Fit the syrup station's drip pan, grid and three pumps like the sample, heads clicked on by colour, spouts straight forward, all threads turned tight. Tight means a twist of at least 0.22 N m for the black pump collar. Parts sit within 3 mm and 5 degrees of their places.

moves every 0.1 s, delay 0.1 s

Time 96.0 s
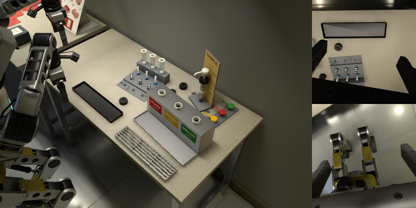C546 R409684447500600500551500414110e404653379 L399665509500600500448500586110e336645513

hold
R500498500 L500498500
R500494500e500494500 L500494500e500494500
R500487500e500486500 L500488500e499486500
R500481500e500480500 L500481500e500480500
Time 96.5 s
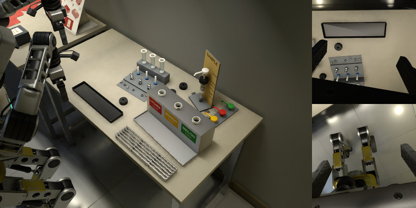C546 R409682447500600500551500414110e404652379 L399663509500600500448500586110e336644513

R500476500e500478501 L500476500e502479499
R500473500e499477501 L500473500e502477490
R500476500e500478501 L500476500e501477492
R500479500e500479500 L500478499e500479498
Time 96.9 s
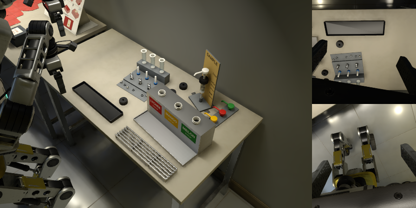C546 R409672447500600500551500414110e404643379 L399653509500600500448500586110e337635512

R500480500e500479500 L500480500e500479501
R500479500e500479500 L500479500e500479499
R500479500e500479500 L500479500e500479498
R500479500e500479500 L500479500e500479498
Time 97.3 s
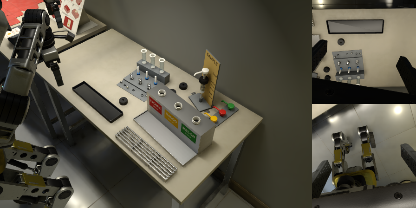C546 R409663447500600500551500414110e404634380 L399644509500600500448500586110e337626511

R500480500e500480500 L500479501e500479499
R500480500e501480500 L500480500e500479502
R500480500e501479500 L500480500e500479502
R500479500e500479500 L500479500e500479501
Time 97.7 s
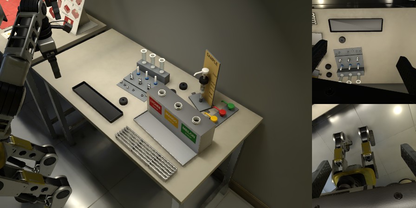C546 R409654447500600500551500414110e404625380 L399635509500600500449500586110e337617511

R500479500e500479500 L500479500e500479500
R500480500e500479500 L500480500e500480504
R500485500e501480498 L500485500e498480510
R500491500e501486498 L500491500e497485508
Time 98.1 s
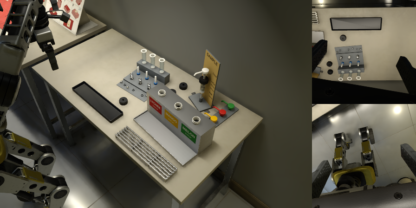C546 R409645447500600500551500414110e404616380 L399626509500600500448500586110e337608511

hold
hold
hold
hold
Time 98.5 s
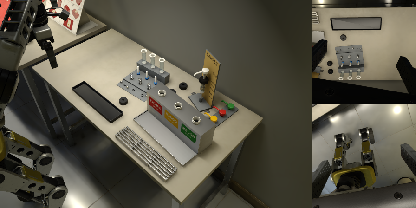C546 R409644447500600500551501414110e404612379 L399625509500600500448500586110e336605513

hold
R506509499500503500486 L500509507
R514519497500507500500 L500521514e492503523
R523531496500511500500 L499533524e490509539
R528540495500514500500e520521491 L499541530e490516547
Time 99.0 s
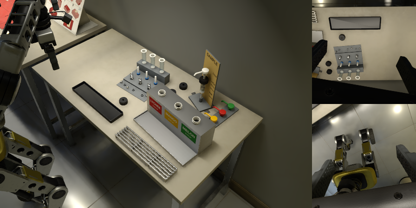C546 R412648446500600500547500412096e406614378 L399629512500600500448500586110e334605518

R531545494500516500500e521524490 L499545533e492521548
R533545494500516500500e517520491 L500546533
R532545493500516500500e517522493 L499547533
R532545493500516500500e518526493 L498547533
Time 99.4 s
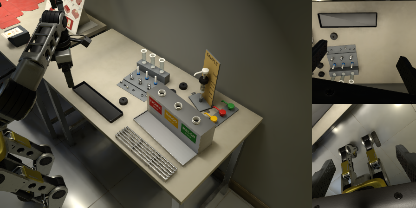C546 R425666444500600500527500404096e413623374 L399647525500600500448500586110e330613536

R532545493500516500500 L499547533
R532545494500516499500 L499546533
R532545494500515499500e515524498 L498546533
R532545494500515500500e515526499 L498546533e497527525
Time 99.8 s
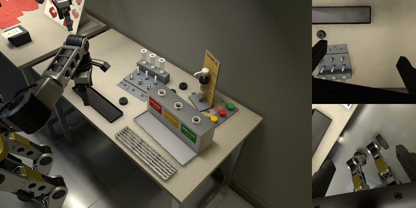C546 R438686441500600500503500400096e420633372 L398668539500600500448500586110e327621547

R532545493500516500500e515528500 L499546533
R532545494500516499500 L499547533e498530521
R532545494500516499500 L499546533e499530519
R532545494500516499500e511524505 L499545532
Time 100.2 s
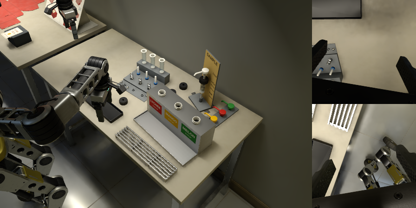C546 R452705439499600500480500402096e426644372 L398688553500600500448500586110e325632557

R532545494500516500500 L499539528
R532546493500516500500 L499532522
R532545493500515499500 L499522516e501518508
R532545494500516499500 L500513510e500514506
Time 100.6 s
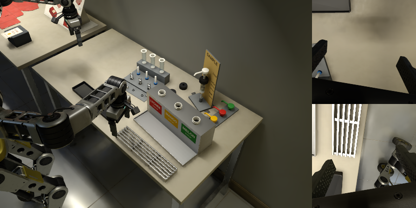C546 R466725436499600500457499410096e431653375 L397705565500600500448500586110e325642562

R532544494500516500500 L500506505e500507503
R530543494501515500500
R526538495501513499500
R522530497500511499500 L500499499
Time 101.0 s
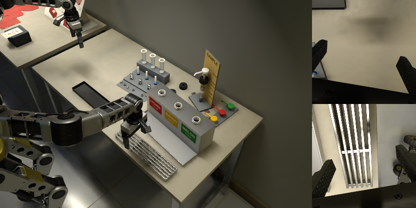C546 R479744433499600500438499422096e435662383 L397708568500600500448500586110e325646564

R515520499500507499500
R509512499500504499500
R504505499
R502501500500501500500
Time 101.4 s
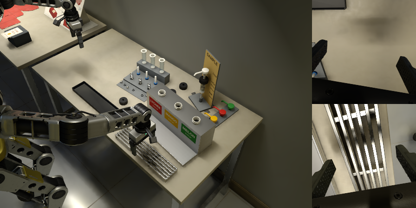C546 R486754432500600500429500430096e437669389 L397708568500600500448500586110e325646564

hold
hold
R500508499
R500515499
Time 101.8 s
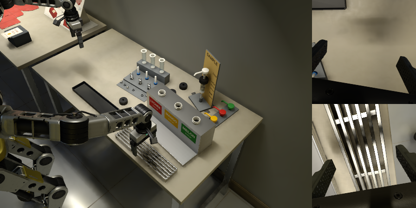C546 R486754432500600500428500430096e437669389 L397708568500600500448500586110e325646564

R500516499
R500510500
R500506500501500500500
hold
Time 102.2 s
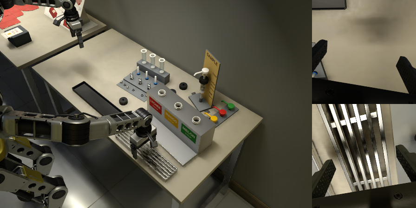C546 R486760431500600500428500430096e437672390 L397708568500600500448500586110e325646564

hold
hold
R500500500500500500472
hold
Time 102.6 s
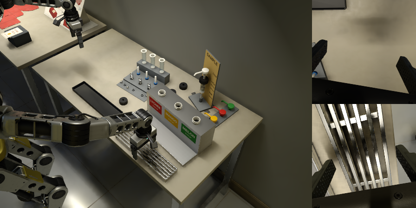C546 R486760432500600500428500430096e437673390 L397708568500600500448500586110e325646564

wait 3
R500500500500500500492
hold
hold
R498490502
R494481507
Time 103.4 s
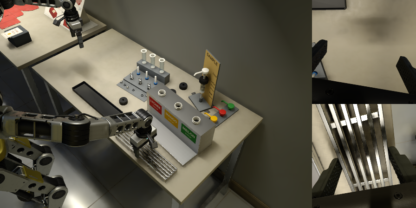C546 R486760432500600501428500430073e437673390 L397708568500600500448500586110e325646564

R485478520
R474483531
R468490539e501485513
R465495542500499500500
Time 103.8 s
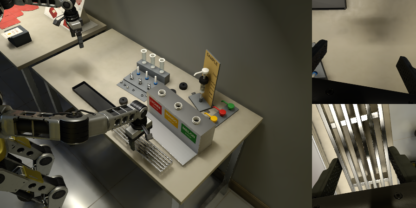C546 R480753439500600500428500430073e437668390 L397708568500600500448500586110e325646564

R464497543
R465498543
R465498543
R464498543
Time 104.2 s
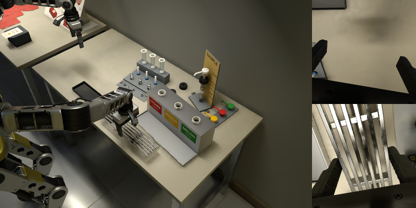C546 R465752457500600500429500430073e437664399 L397708568500600500448500586110e325645564

R464498542
R465498542e496497535
R465498542e494498538
R465497543e491498539
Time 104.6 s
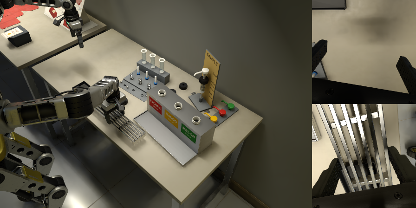C546 R450752475500600500429500430073e436663413 L397708568500600500448500586110e325645564

R465498543
R465497543
R465498541
R466498540
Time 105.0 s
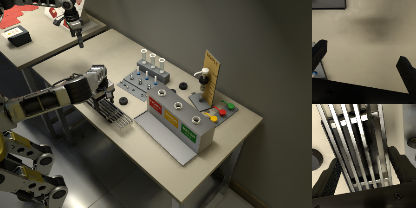C546 R435751493500600500429500430073e432663429 L397708568500600500448500586110e325646564

R470498535
R476498529
R484498519
R490499511
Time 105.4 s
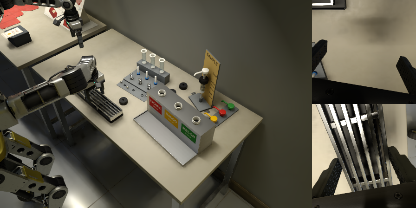C546 R422751508500600500429500430073e425666443 L397708568500600500448500586110e325646564

R496500505
R499499502
R500499500500499500500
hold
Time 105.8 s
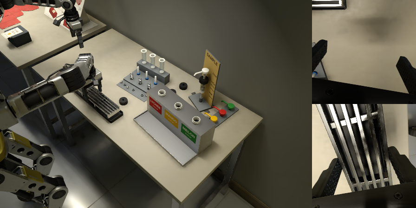C546 R420751512500600500429500430073e423667445 L397708568500600500448500586110e325646564

hold
R502503502
R505506503500501500500
R505506503
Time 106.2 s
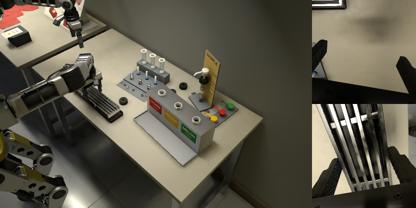C546 R420751512500600500429500429073e423667446 L397708568500600500448500586110e325646564

R504504502
R501503502
R500503501
R500506500
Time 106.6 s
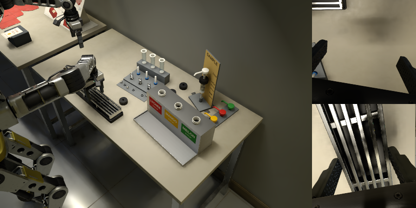C546 R422754513500600500429500430073e422670447 L397708568500600500448500586110e325646564

R500508500
R500510500
R500510500
R500508500
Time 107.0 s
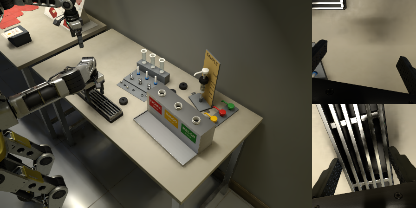C546 R422757513500600500429500430073e422672447 L397708568500600500448500586110e325646564

R500505500
hold
hold
R500494499
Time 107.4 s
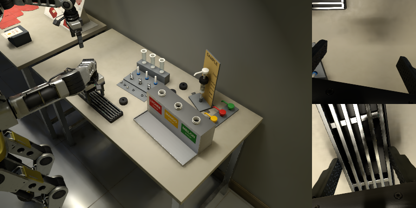C546 R422759513500600500429500430073e421673448 L397708568500600500448500586110e325646564

R500486499
R499478499
R497477498
R497483497
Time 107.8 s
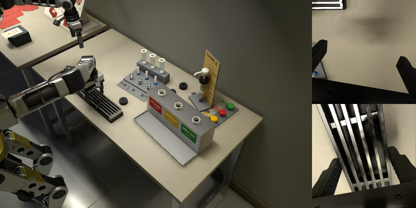C546 R421753512500600500429500430073e422670446 L397708568500600500448500586110e325646564

R497489497
hold
R499497499
hold
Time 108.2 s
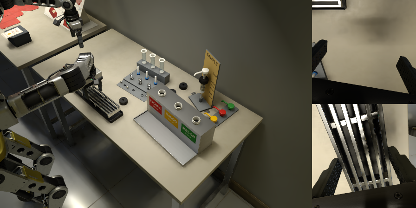C546 R420750511500600500429500430073e423667445 L397708568500600500448500586110e325646564

hold
R502504502
R503509504499500500500
R503510504
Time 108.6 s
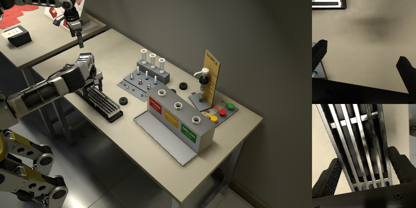C546 R421751512500600500429500430073e423667445 L397708568500600500448500586110e325646564

R502507503
R501504502
R501503501
R500505500
